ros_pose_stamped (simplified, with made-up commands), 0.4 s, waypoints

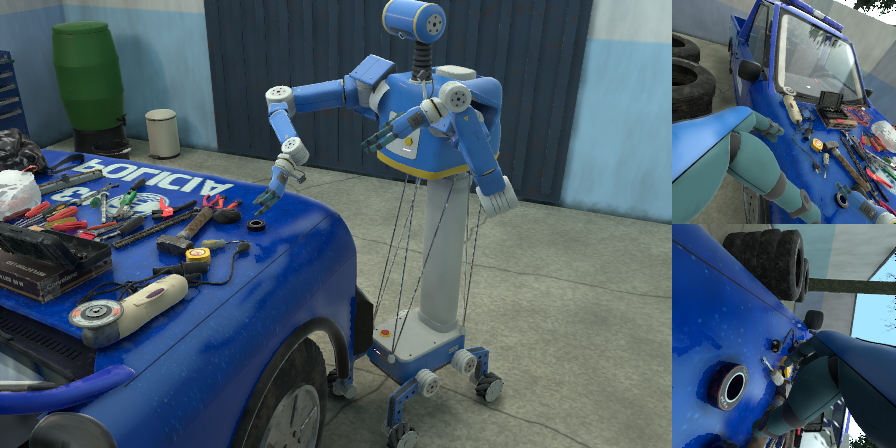R 653 -72 91, 68 -31 -66, 45 89 4, 57, tips 15 -3 124, 15 94 126, 6 44 75. L 490 302 392, 27 -82 -51, -89 -41 19, 96, tips 15 12 123, 21 -106 124, 4 -106 125. Base. Camera 1501 1517 924, -52 -72 -45, -81 59 -1
right_pose: {position: {x: 0.6533, y: -0.0722, z: 0.0909}, orientation: {x: 0.219, y: 0.885, z: -0.075, w: 0.403}}
right_gripper: {position: 0.0567}
right_thumb: {thumb_x: 0.0152, thumb_y: -0.0028, thumb_z: 0.1245}
right_index: {index_x: 0.0152, index_y: 0.0942, index_z: 0.1256}
right_middle: {middle_x: 0.0063, middle_y: 0.0437, middle_z: 0.0747}
left_pose: {position: {x: 0.4899, y: 0.3022, z: 0.3921}, orientation: {x: 0.755, y: -0.427, z: 0.368, w: 0.335}}
left_gripper: {position: 0.0960}
left_thumb: {thumb_x: 0.0152, thumb_y: 0.0119, thumb_z: 0.1231}
left_index: {index_x: 0.0212, index_y: -0.1056, index_z: 0.1243}
left_middle: {middle_x: 0.0041, middle_y: -0.1062, middle_z: 0.1253}
base: {forward: 0.0000, left: 0.0000, turn_left: 0.000}

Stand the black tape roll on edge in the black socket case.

right_pose: {position: {x: 0.6510, y: -0.0849, z: 0.0405}, orientation: {x: 0.219, y: 0.885, z: -0.073, w: 0.404}}
right_gripper: {position: 0.0479}
right_thumb: {thumb_x: 0.0153, thumb_y: 0.0030, thumb_z: 0.1245}
right_index: {index_x: 0.0152, index_y: 0.0902, index_z: 0.1257}
right_middle: {middle_x: 0.0063, middle_y: 0.0437, middle_z: 0.0737}
left_pose: {position: {x: 0.4901, y: 0.3019, z: 0.3922}, orientation: {x: 0.755, y: -0.428, z: 0.368, w: 0.334}}
left_thumb: {thumb_x: 0.0151, thumb_y: 0.0119, thumb_z: 0.1231}
